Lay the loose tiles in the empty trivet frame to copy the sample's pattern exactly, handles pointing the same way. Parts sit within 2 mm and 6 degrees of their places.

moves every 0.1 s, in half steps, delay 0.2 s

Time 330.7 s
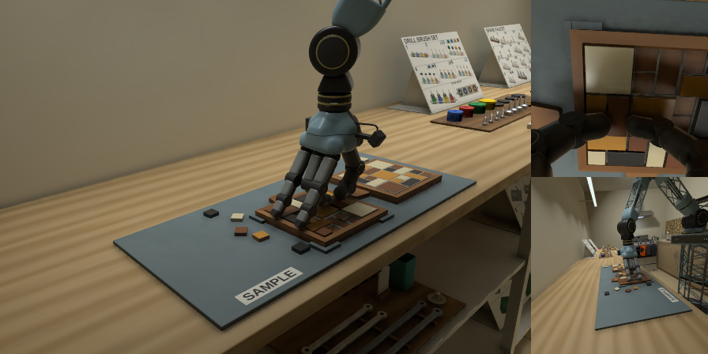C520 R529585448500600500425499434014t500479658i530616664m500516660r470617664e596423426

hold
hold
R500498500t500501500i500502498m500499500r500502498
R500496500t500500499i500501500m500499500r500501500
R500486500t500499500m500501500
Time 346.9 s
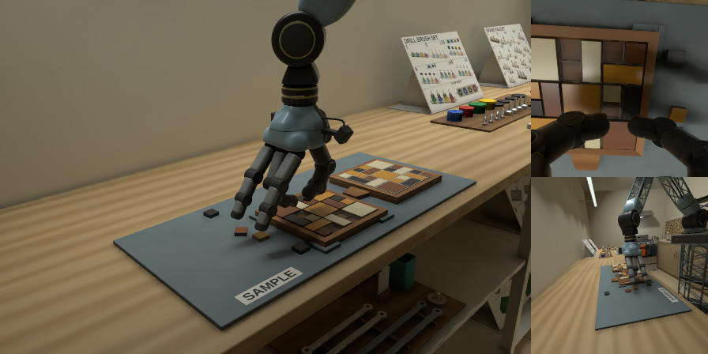C520 R509578436499600499425499433021t500476658i530618662m500521661r470618662e588426419

R395500535500496500500i500503497r500503498
R395500535501496501500m500500499r500501499
R398502532501496501500
R410508529501496501500i500501499
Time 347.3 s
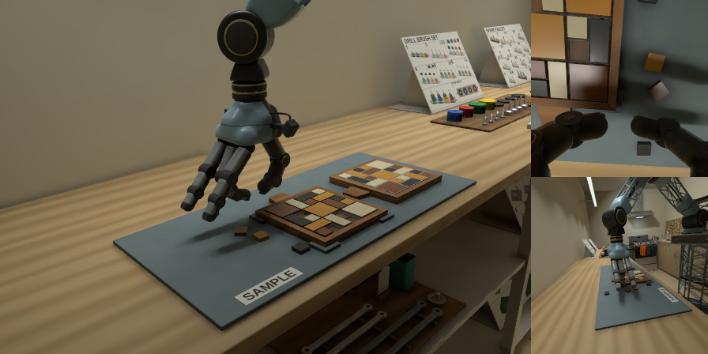C520 R487578443500600499428499431023t500475658i530623658m500522661r470624658e577439422

R428512524501496501500r500502498
R452516516
R474518507
hold
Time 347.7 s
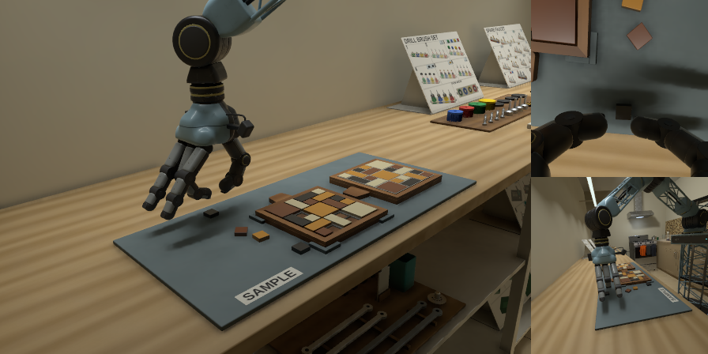C520 R472580448500600499429500429023t500475658i530624657m500522660r470622659e569452423

R500504503
hold
hold
R500516500
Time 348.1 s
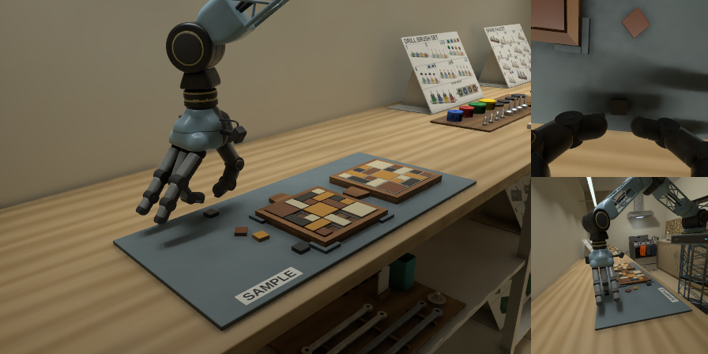C520 R471582448500600500429499429023t500475658i530624657m500522660r470622659e568454423

R500530500500498500500
R500536500
R500528500
R501518499
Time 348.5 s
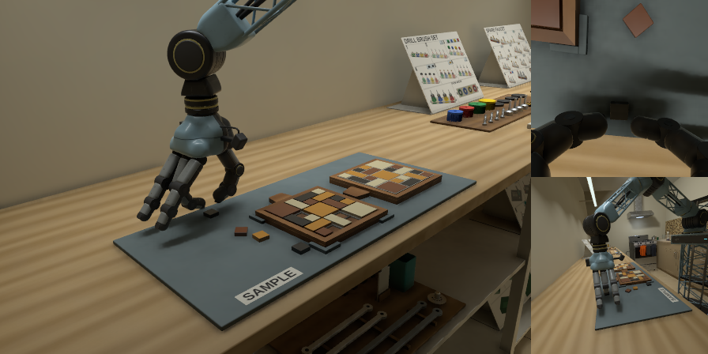C520 R471587448500600499430499429023t500475658i530624657m500522660r470622659e567457424

R500508500
hold
R500500500
hold
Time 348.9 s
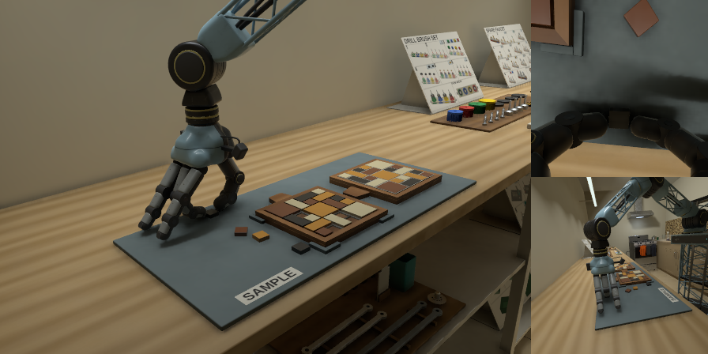C520 R471589448500600500430499429023t500475658i530624657m500522660r470622659e566458424

hold
Rt500504500m500497500r500502498
Rt500505500m500495500
Rt500505500
Rt500504500m500495500
Rt500504500m500495500
Rt500500499i500499501m500498499r500502498
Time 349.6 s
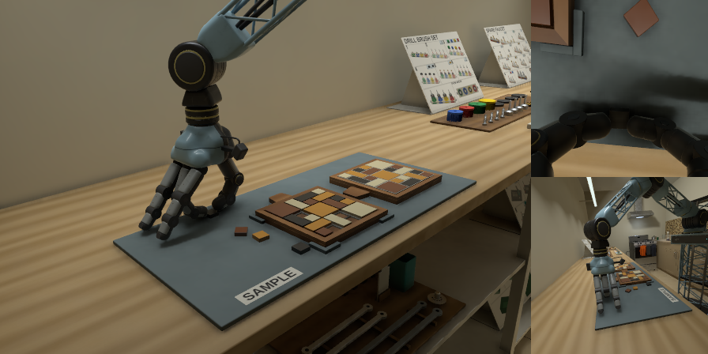C520 R471589448500600500430499429015t500480658i530624657m500518660r470622660e566458424

R500500500i500497503r500501499
Ri500496503r500499500
R500492500i500495504
R500478500t500502499i500495504m500498499r500500499
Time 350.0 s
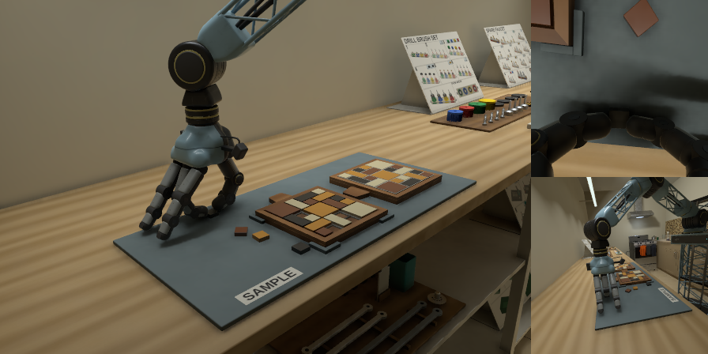C520 R471589448500600500430499429014t500479658i530622659m500517660r470620661e566458424

R510462499
R527446494500502500500
R554446489i500498502r500505496
R585460484500504500500
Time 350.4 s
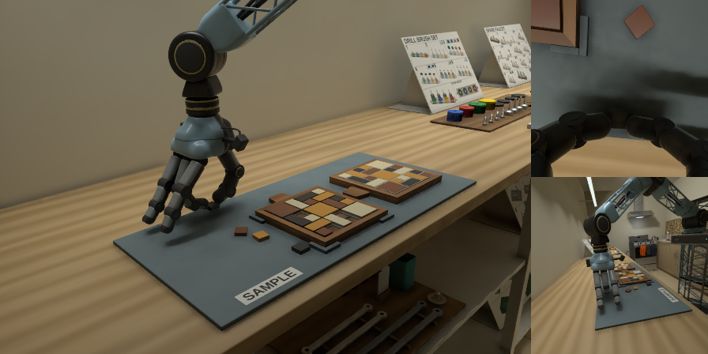C520 R473582447500600500430499429014t500479658i530617663m500517660r470615665e569452423

R609482481
R617494478499504499500
R619498477499504499500
R618500476499504499500
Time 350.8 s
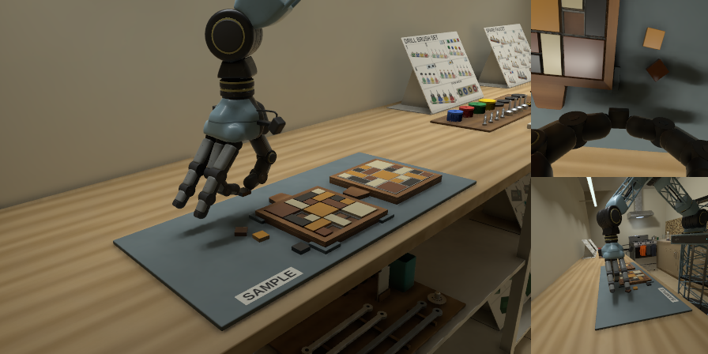C520 R493577444499600500428499431014t500479658i530616664m500517660r470617664e581435422

R617500478499504499500
R616500477
R607506479499504499500
R590516481
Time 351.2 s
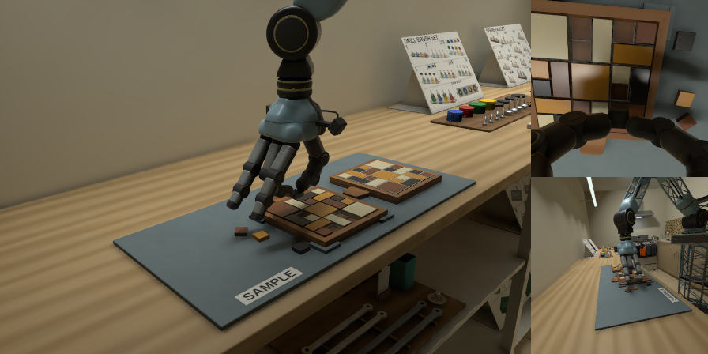C520 R517577439499600500426499433014t500479658i530616664m500517660r470617663e593422420

R563524489
R534526493500502497500
R514520498
R504510499
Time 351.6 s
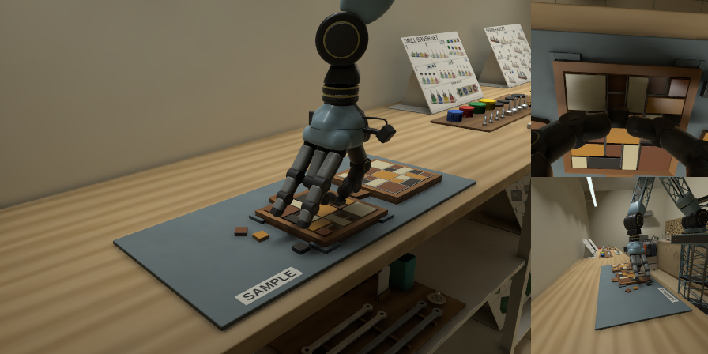C520 R531581437499600500425499434014t500479658i530616664m500517660r470617663e597418419

hold
R500500500
hold
R499504499
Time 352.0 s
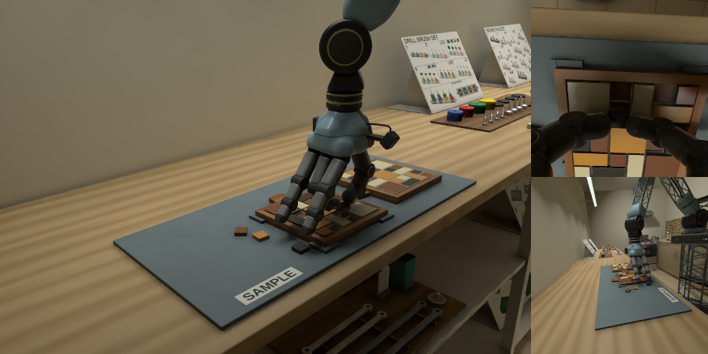C520 R532582436499600500425500434014t500479658i530616664m500517660r470617663e596418419

R497508500
R496510498499498501500
R496512498
R500510500
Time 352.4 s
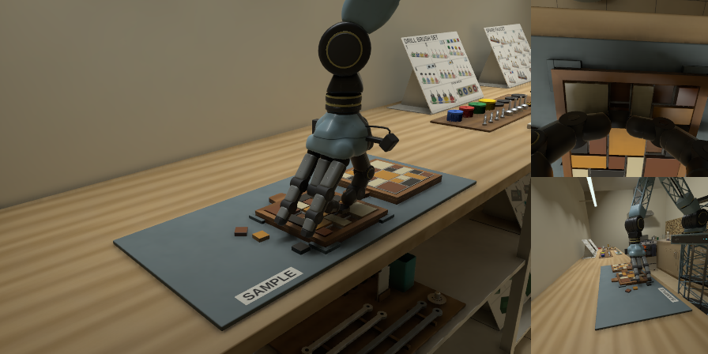C520 R531584436499600500425499434014t500479658i530616664m500517660r470617663e595419420

R500506500
R500502500
hold
hold
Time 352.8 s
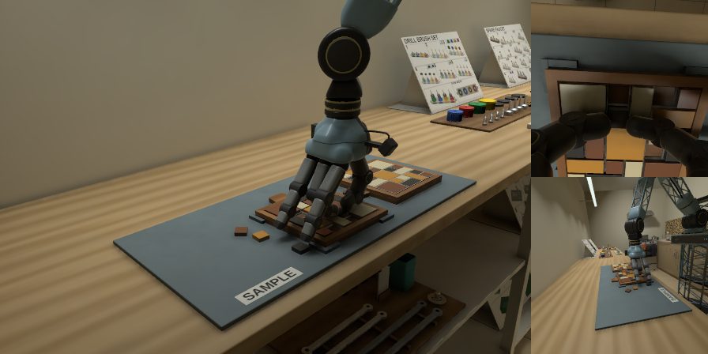C520 R531585436499600499425499434014t500479658i530616664m500517660r470617663e595420421

Rt500501500m500499500r500501499
R500496500t500500499m500499500r500501500
R500488500t500499500m500501500
R499480499500498500500r500501499
R486470496500490500500t500498500m500502500
R468468494500480500500t500497500i500504497m500505500r500504497
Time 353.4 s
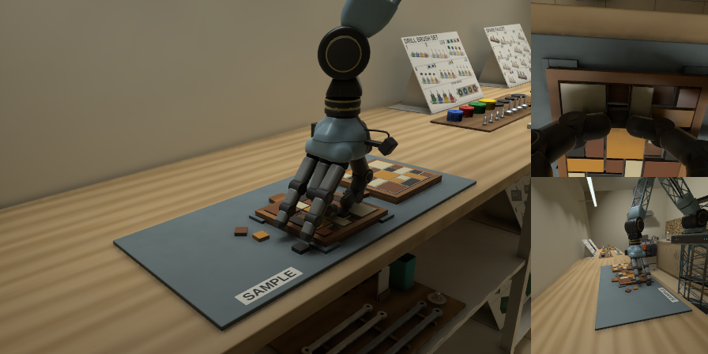C520 R531584436499600499425499434015t500479658i530616664m500517660r470617664e596419420

R443474490500470500500i500506495m500504500r500505496
R426486486500464500500i500507494r500505496
R417494485501464499500r500503497
R416500484501464499500i500503497r500502498
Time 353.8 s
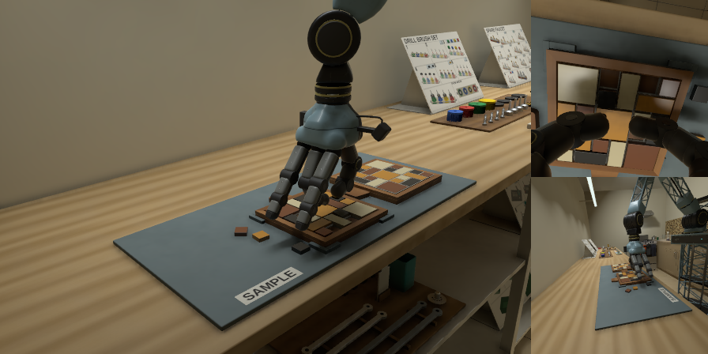C520 R523578434499600499437499422021t500476658i530620661m500521660r470621660e595420421

R416500484500462500500r500502498
R417502485499462501500i500501499r500504496
R417502485500462503500
R419504484501464501500
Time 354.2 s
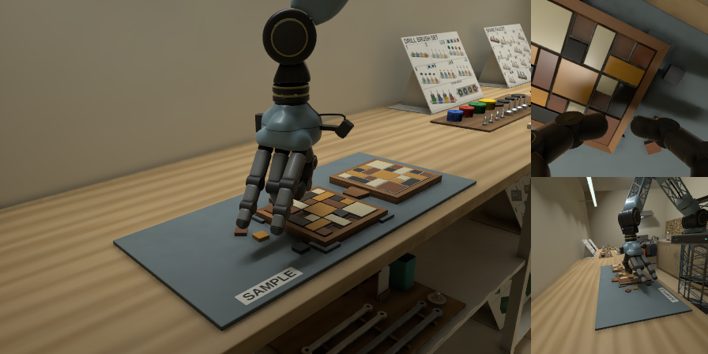C520 R505578431500600499460499408022t500476658i530624657m500522660r470621660e587429423

R427508484501466501500r500505496
R443512490501472501500
R465516494500478503500r500503497
R482514498500484500500
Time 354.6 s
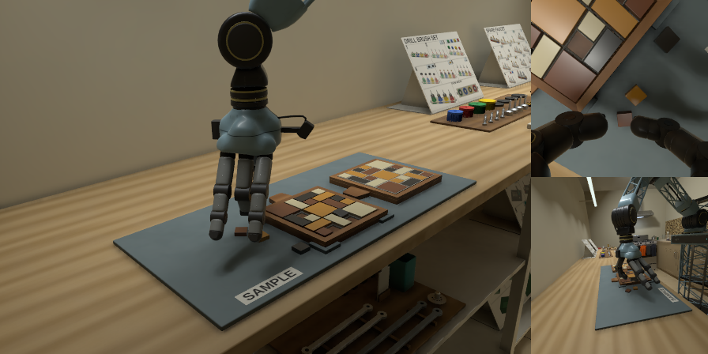C520 R490579428500600499484499401022t500476658i530624657m500522660r470623658e579438424

R494510500
hold
hold
hold
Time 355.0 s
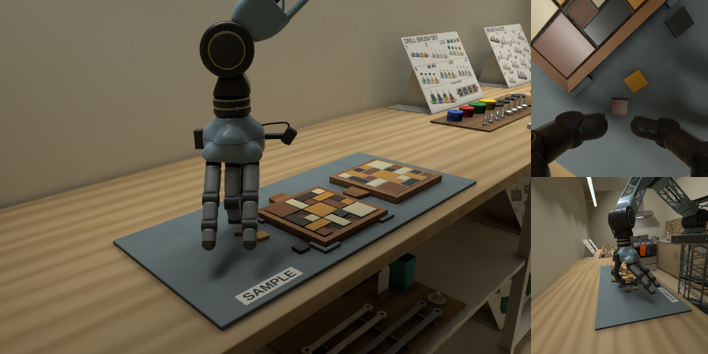C520 R486582428501600499494499400022t500476658i530624657m500522660r470625657e577441425

R500516500500500503500
R500530500
R501536501
R499528501
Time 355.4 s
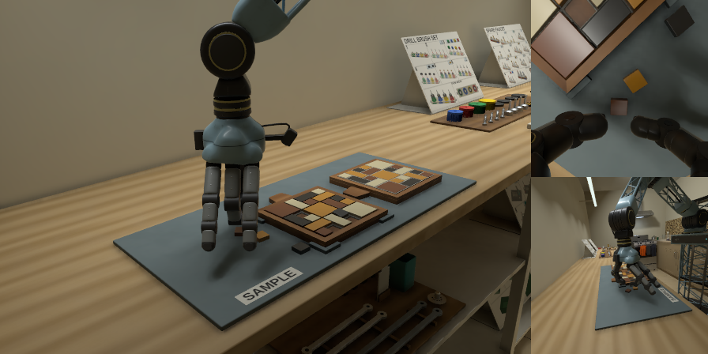C520 R486584427499600499494499400022t500476658i530624657m500522660r470625657e576442425

R500516500
R500508500
R501502501
hold
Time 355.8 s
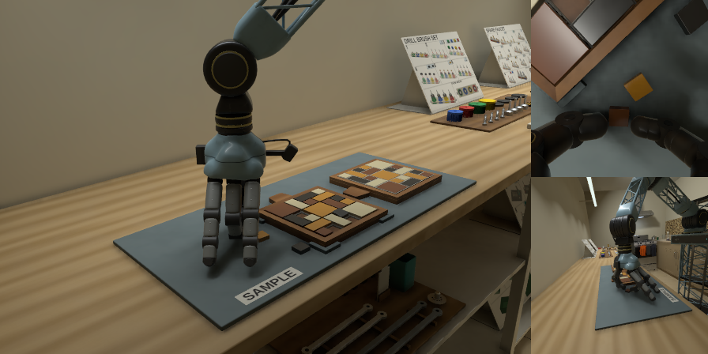C520 R486589427499600499494499400022t500476658i530624657m500522660r470625657e575445425

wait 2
Rt500504500m500497500
Rt500505500m500495500
hold
Rt500504500m500495500
Rt500503500m500495500
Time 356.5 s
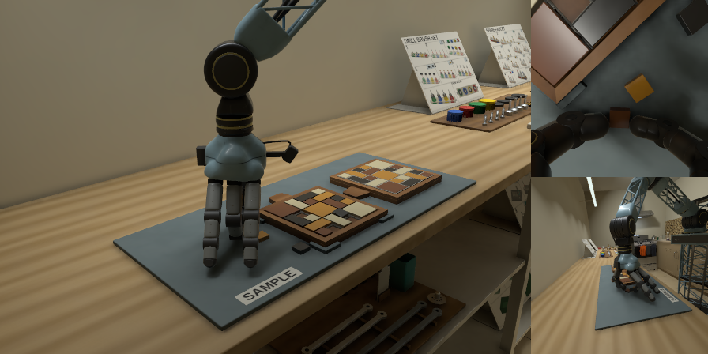C520 R486589428499600499494499400016t500479658i530624657m500519660r470625657e575445425

Rt500499500i500498502m500498499r500498502
Rt500499499i500496504r500495505
Ri500495504r500493506
R500494500t500502499i500494505m500497499r500495504
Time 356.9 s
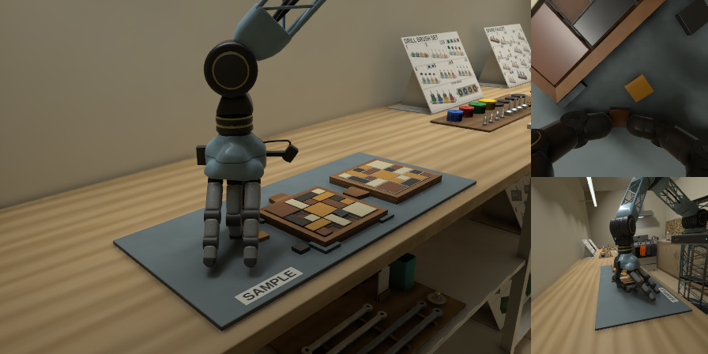C520 R486589428499600499494499400014t500480658i530624658m500517661r470624657e575445425

R500482500i500495504
R506466500500494500500r500497502
R517452501500484500500i500498502
R540448502500474500500
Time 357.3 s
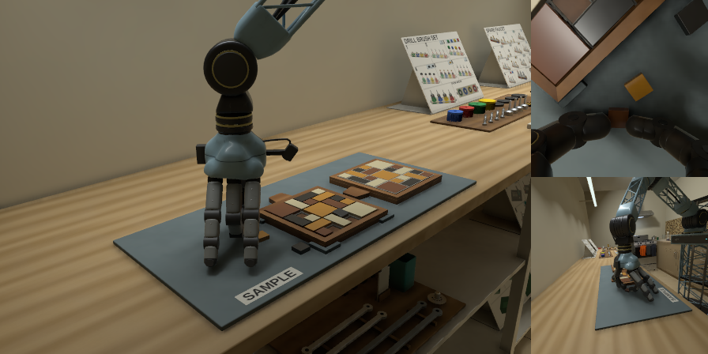C520 R486587428499600499494499400014t500479658i530617663m500517660r470618662e576443425

R566460502500468500500i500499501
R586476506500464500500
R596490506499462499500i500501499
R599498506500462497500
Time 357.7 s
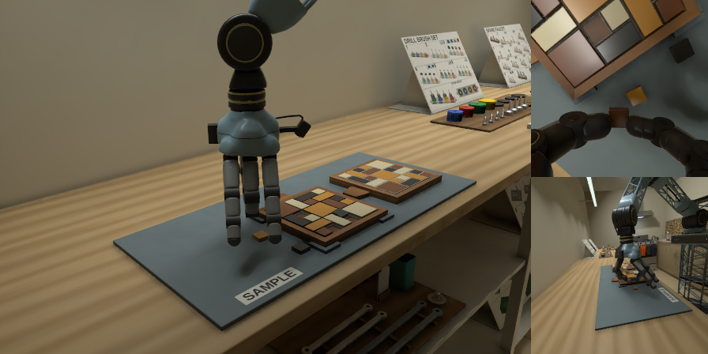C520 R496578428499600500513500401014t500479658i530616664m500517661r470616664e587433428

R599500506500462497500
R597500507499464499500i500499501
R597502507499464499500
R589510507499466499500
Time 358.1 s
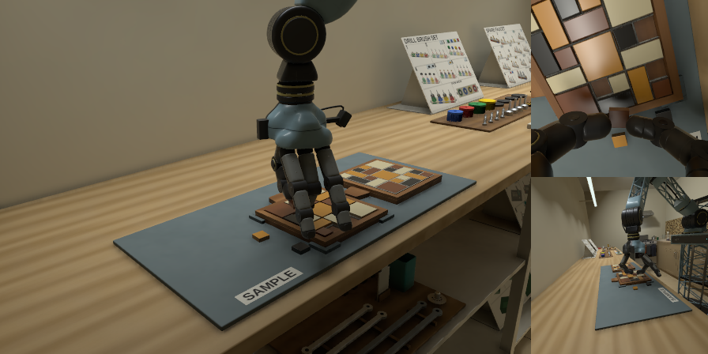C520 R516577429500600500540500408014t500479658i530617663m500517661r470616664e599425432

R573518504499468499500i500501499
R551524503499474499500
R528524502500480500500
R511518501500488500500i500499500
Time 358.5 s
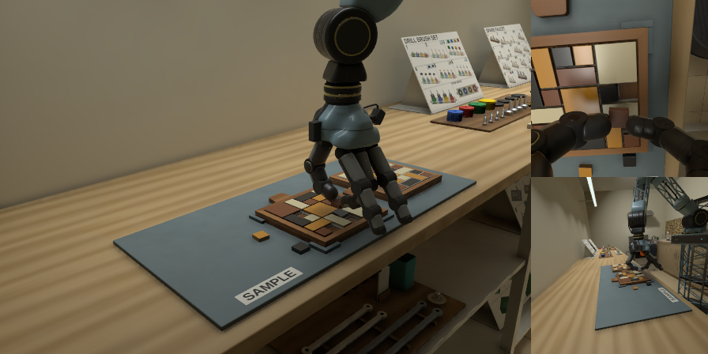C520 R533580431500600499560500420014t500479658i530616664m500517661r470616664e608422435

hold
R500502500
hold
hold
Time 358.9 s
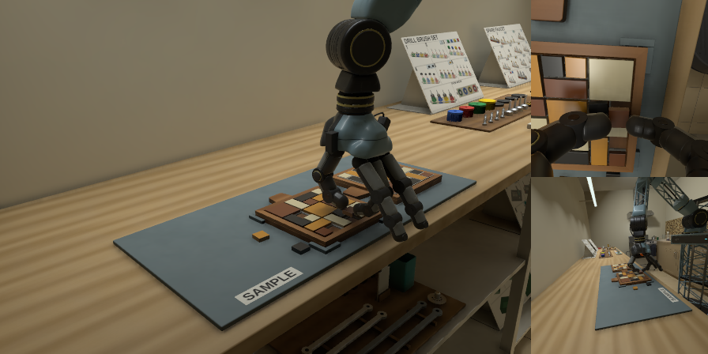C520 R535583431500600499566500425014t500479658i530615664m500517661r470616664e607423437

R501504499501502499500
R501510499
R501512499
R501512499
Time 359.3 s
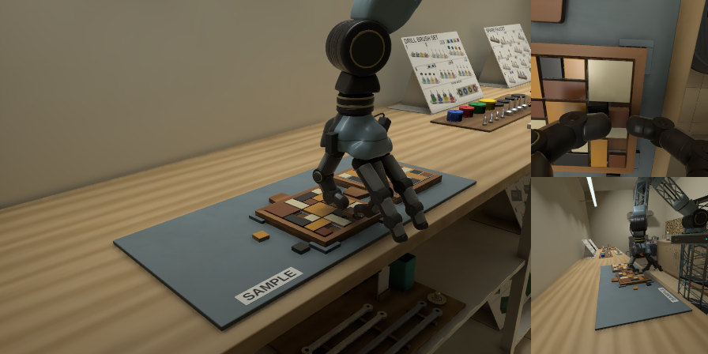C520 R535584430500600500566500425014t500479658i530615664m500517661r470616664e606423436

R503508500
hold
hold
Rt500501500m500498499
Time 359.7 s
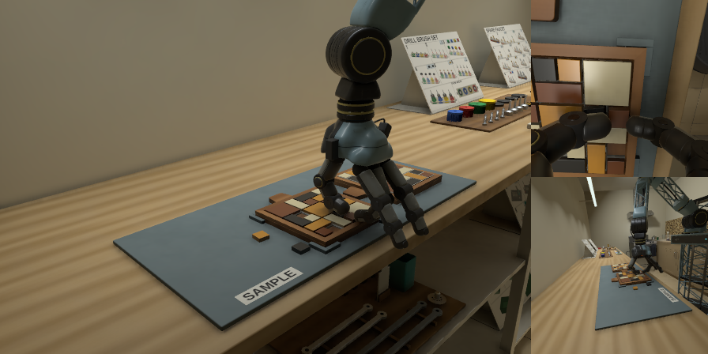C520 R536585430500600500566500424014t500479658i530615664m500517661r470616664e605424436

R500496500m500499500
R500488500t500499500m500501500
R497478497
R485470486t500498500m500502500
R469468474t500496500i500504497m500505500r500503497
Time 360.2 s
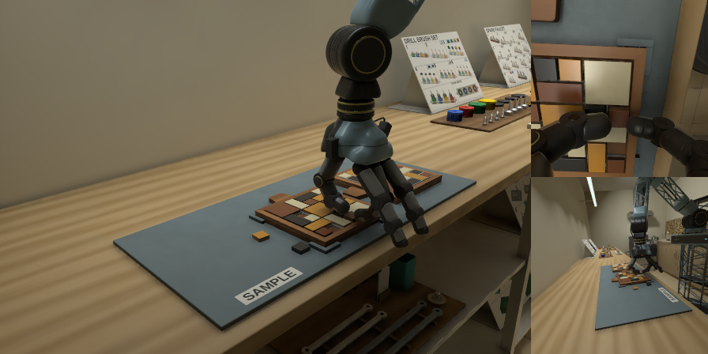C520 R536584430500600500566500424014t500479658i530615664m500517661r470616664e607423436

R448476460499502499500t500497500i500506495r500506495
R435488451i500507495r500507495
R427498442500502500500i500506496r500505496
R428502441m500500499r500503498
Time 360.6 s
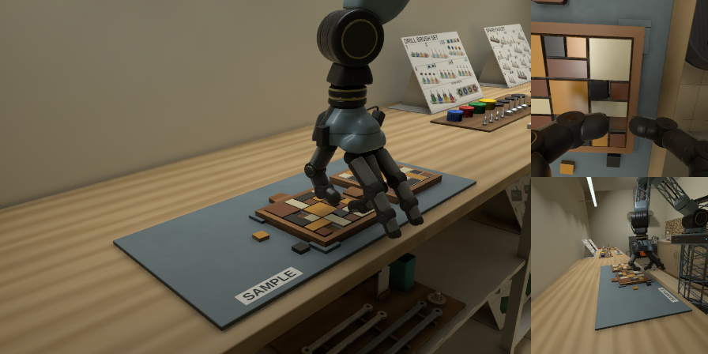C520 R528578424501600500565499424022t500476658i530619661m500521661r470620661e603423432

R438506448i500501499
R451512460499502501500r500504496
R467516475i500502498r500502498
R484516488
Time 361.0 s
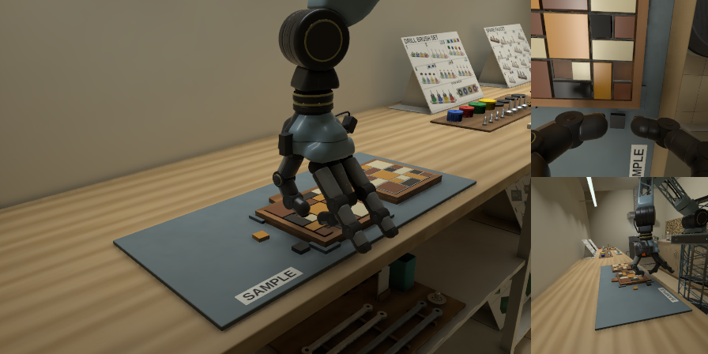C520 R515579413501600500564499423023t500476658i530623659m500522660r470623659e592427428

R495510494i500504496r500503497
hold
R501500501
hold
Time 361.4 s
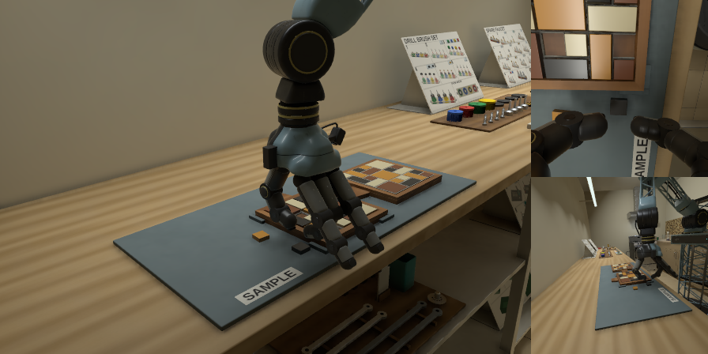C520 R511582411500600499564499423023t500475658i530622659m500522660r470622659e590429427

hold
Ri500504496
R500506500
R500520500
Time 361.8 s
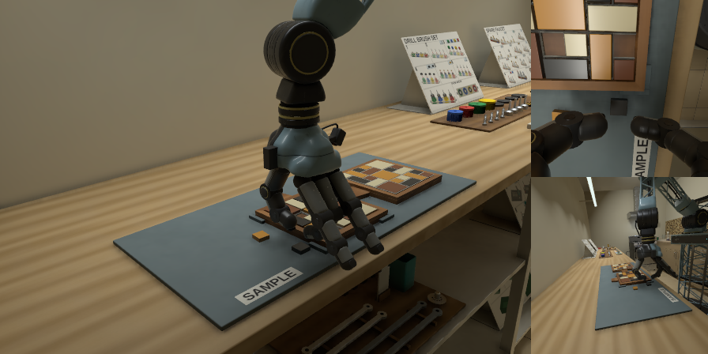C520 R511582411500600499564499423023t500475658i530622659m500522660r470622659e590429427

R500532500
R500532500
R500522500
R500512500
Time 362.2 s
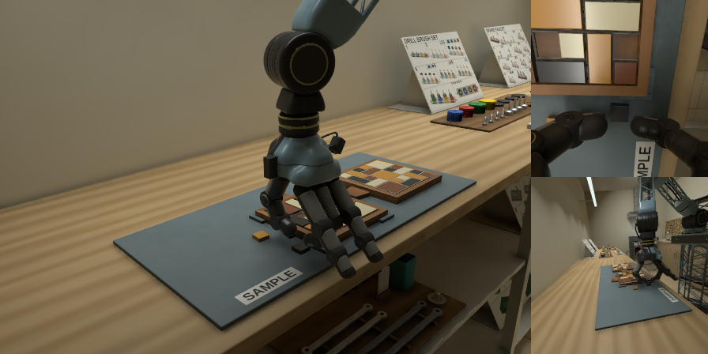C520 R511587411500600499564499423023t500475658i530622659m500522660r470622659e587432428

hold
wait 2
Rt500504500i500503497m500497500r500502498
R500500500t500505500m500495500
Rt500505500
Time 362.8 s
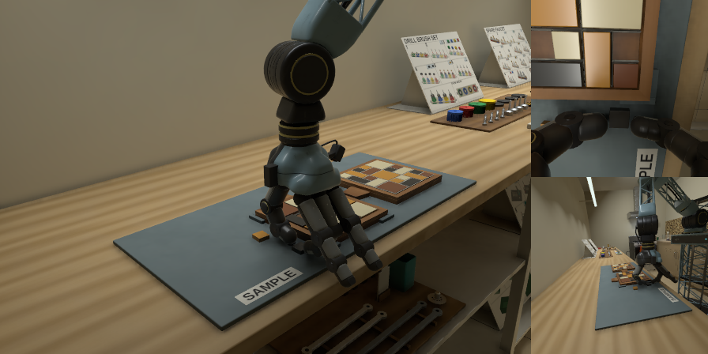C520 R511589411500600499564499423023t500476658i530622659m500522660r470622659e586433428

Rt500504500i500503497m500495500r500503497
Rt500503500m500495500
Rt500499499i500502498m500498499r500503498
Ri500501499r500501499
Ri500500499r500499500
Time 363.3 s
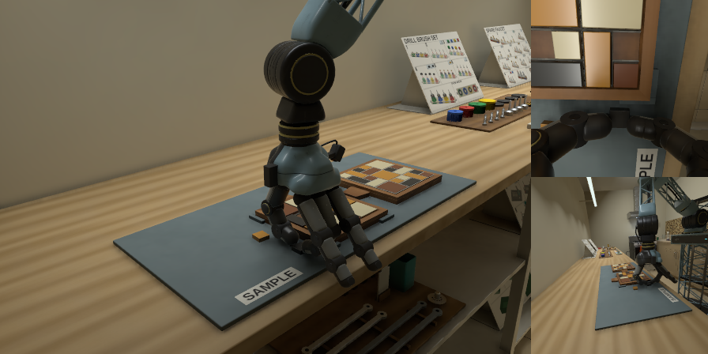C520 R511589411500600499564499423014t500480659i530621661m500517661r470621660e586433428

R500494500t500502499m500498499r500497502
R500482500i500501499r500495504
R505466503
R512450508r500496503
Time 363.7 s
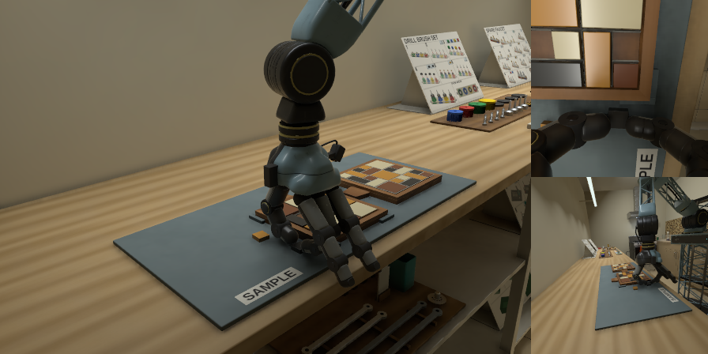C520 R511588411500600499564499423014t500479658i530616664m500516660r470620661e587432428

R530448522500498500500
R553462541
R564488550500496500500
R558510547
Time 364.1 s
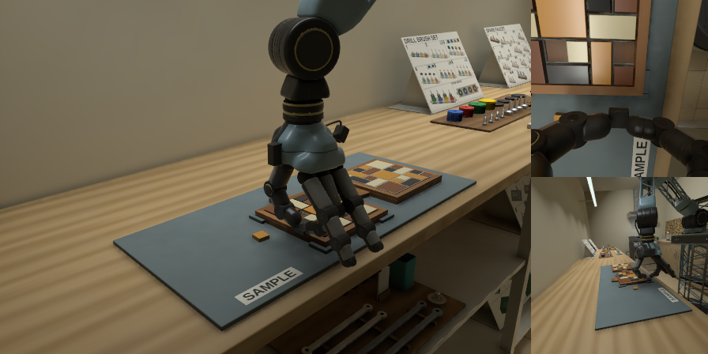C520 R515579414500600500564500423014t500479658i530616664m500517660r470615664e596425429

R541522531
R522524515500500497500
R507518505
R501510501
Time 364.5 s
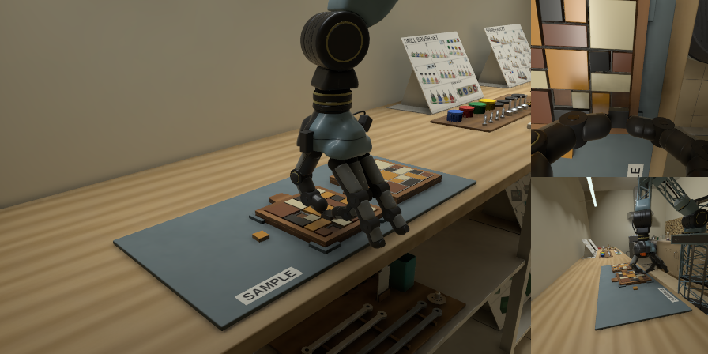C520 R526581422500600499566500424014t500479658i530616664m500517660r470615664e601424432

hold
hold
hold
R500506500500498500500
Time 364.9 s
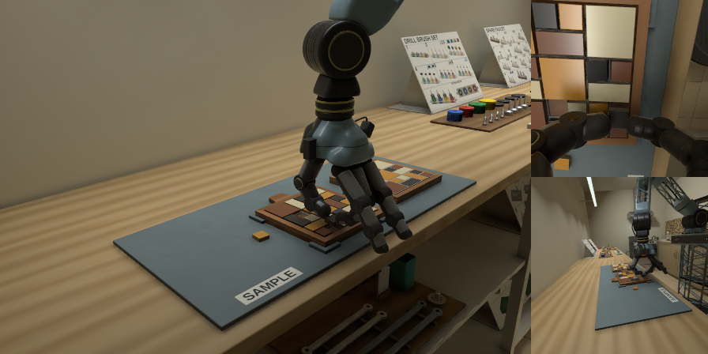C520 R526583423501600500566499424014t500479658i530616664m500517660r470615664e600425433

R501510499
R501512499
R500512497
R500508500
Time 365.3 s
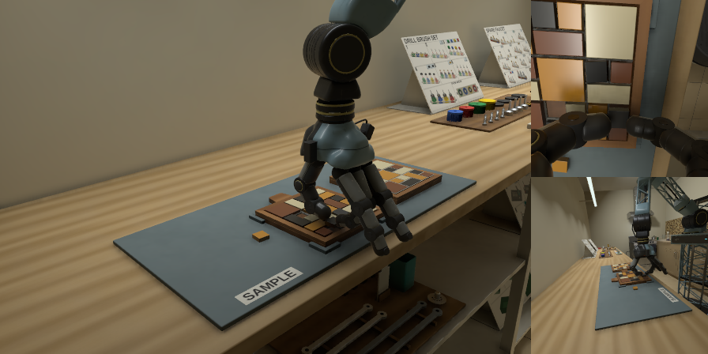C520 R526584422501600500566499425014t500479658i530616664m500517660r470615664e599426433

R500504500
hold
hold
Rt500501500i500502499
R500496500t500499500i500501500m500499500
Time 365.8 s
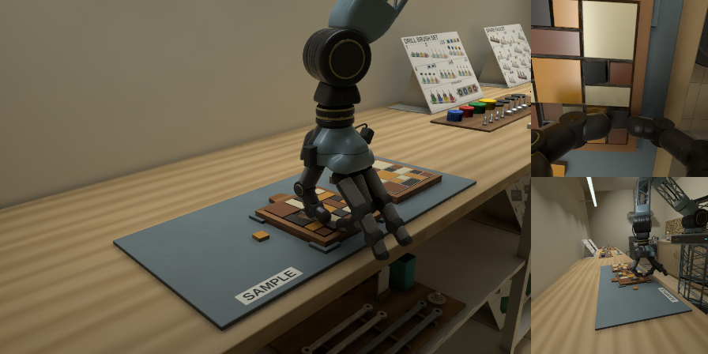C520 R526585422501600500566499425014t500479658i530616664m500517660r470615664e598426433

R500488500m500501500
R497478500t500499500
R482470500t500498500i500501500m500504500r500502499
R460468501500504500500t500497500i500505496m500505500r500505496
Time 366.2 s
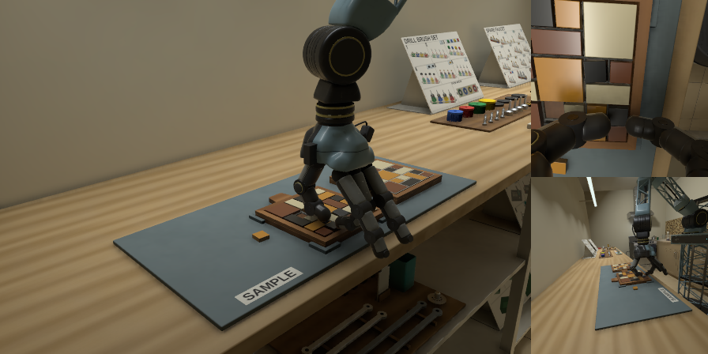C520 R526583422501600500566499425015t500478658i530617664m500517660r470615664e600425433

R435476499500506500500i500506495r500507495
R418488498500508500500i500506495r500506495
R408498499500508500500i500504496r500505496e454542503
R408502502500508500500
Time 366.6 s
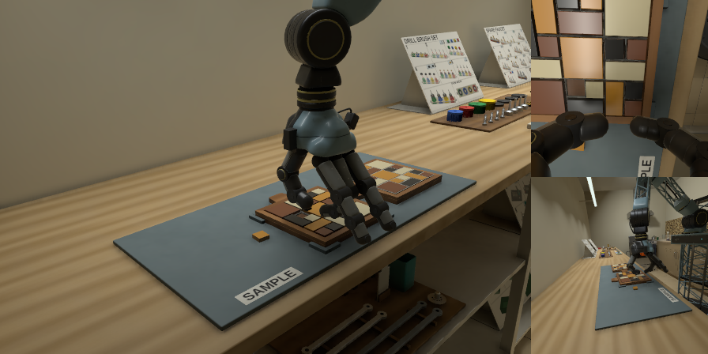C520 R514578422501600500563499423022t500476658i530622660m500522660r470623659e596428432

R421508501501508501500i500502498r500503497
R436512501500508503500i500505496r500502498
R459516499500506503500i500505496
R479516500r500503497
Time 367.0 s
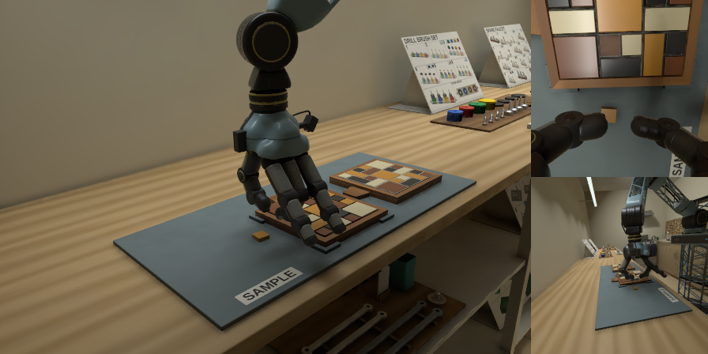C520 R498580422501600499559499419023t500476658i530622660m500522660r470623659e586437432

R494510500501502501500r500503497
hold
hold
R500500500
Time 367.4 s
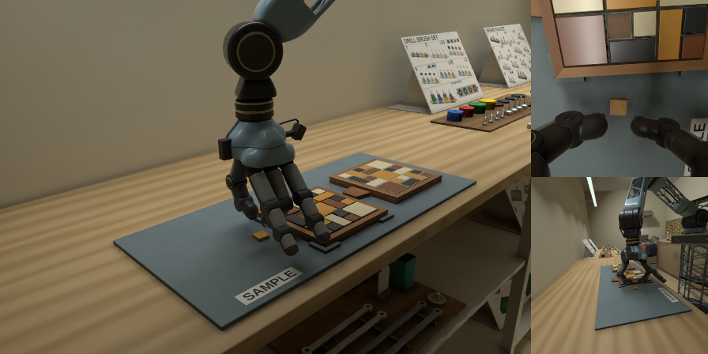C520 R495582422500600499557499418023t500475658i530624658m500522660r470622659e584439431

R500504500
R500516500
R499528501
R499532501
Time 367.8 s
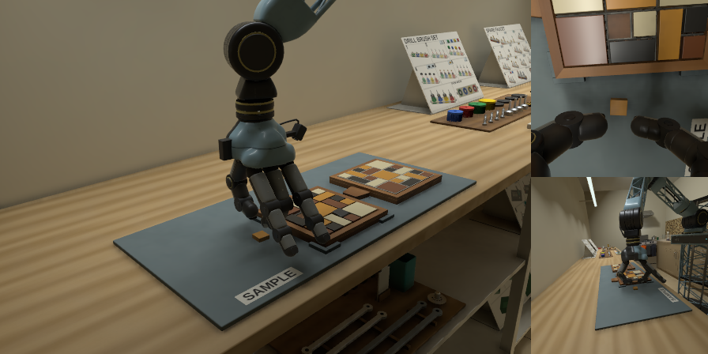C520 R495583422500600499557500418023t500475658i530624658m500522660r470622659e584440432

R500528500
R501518499
R500508500
R500502500
